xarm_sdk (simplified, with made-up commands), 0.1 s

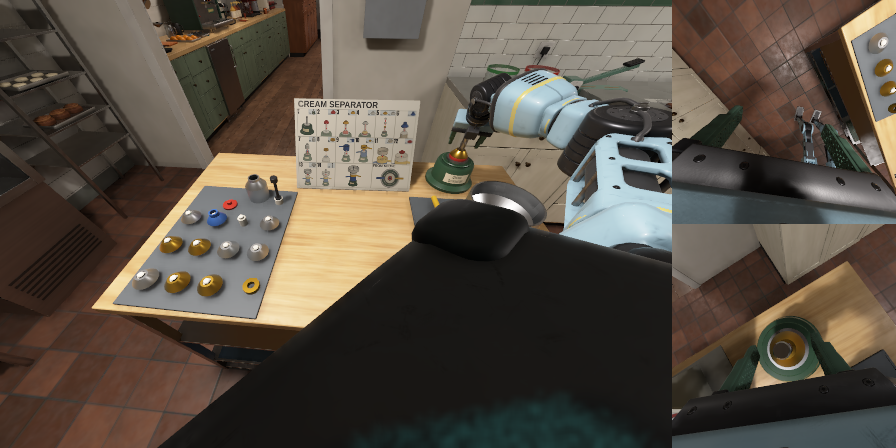R 406 -848 1002, 21 -46 -87, -90 -44 2, 72. L 472 410 1161, 0 0 -100, 0 -100 0, 110. Base. Head -40 48. Camera 136 -51 1381, 51 -43 -74, -64 -77 0
right.set_servo_cartesian([406.2, -848.4, 1001.9, 178.9, -30.1, -63.5])
right.set_gripper_position(556)
left.set_servo_cartesian([472.5, 410.1, 1160.6, -179.9, 0.0, 0.0])
left.set_gripper_position(850)
base.move(0.0, 0.0, 0.0)
head.move(-40.0, 47.9)

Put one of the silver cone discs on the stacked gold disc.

right.set_servo_cartesian([410.0, -839.4, 1053.0, 178.9, -30.0, -63.6])
left.set_servo_cartesian([472.6, 410.5, 1160.4, -180.0, 0.0, 0.0])
